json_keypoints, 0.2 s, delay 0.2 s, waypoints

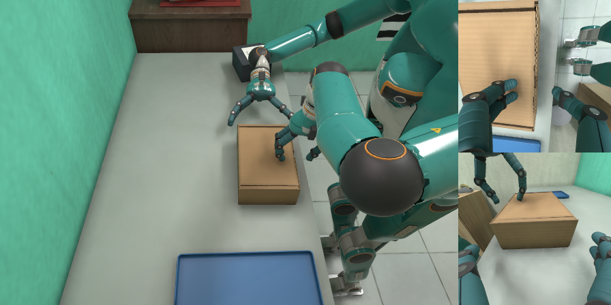R 406 -93 845, 2 95 -32, 100 -2 1, 126, tips 0 -92 134, 12 91 135, -12 92 135. L 335 60 883, 12 -2 -99, -99 5 -12, 55, tips 0 37 146, 12 -36 146, -12 -35 146. Base. Camera 514 585 1500, -1 -65 -76, -100 2 0
{"right": {"points": [403.4, -206.8, 882.9, 332.6, -91.9, 844.0, 478.6, -94.2, 845.5], "thumb": [0.0, -92.5, 134.0], "index": [11.5, 90.9, 135.3], "middle": [-11.5, 91.7, 135.2]}, "left": {"points": [320.9, 62.6, 1002.1, 297.8, 61.5, 878.6, 372.1, 58.1, 887.4], "thumb": [0.0, 36.8, 145.8], "index": [11.5, -35.5, 146.5], "middle": [-11.5, -34.8, 146.2]}, "base": [0.0, 0.0, 0.000]}

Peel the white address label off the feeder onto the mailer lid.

{"right": {"points": [401.4, -224.3, 908.6, 330.5, -109.4, 869.9, 476.5, -111.7, 871.3], "thumb": [0.0, -79.3, 143.6], "index": [11.5, 79.4, 143.7], "middle": [-11.5, 78.0, 144.7]}, "left": {"points": [320.7, 62.0, 1002.4, 298.3, 61.0, 878.7, 372.1, 57.5, 887.8], "thumb": [0.0, 36.3, 144.9], "index": [11.5, -35.1, 146.4], "middle": [-11.5, -34.7, 146.3]}, "base": [0.1, 0.2, 0.000]}
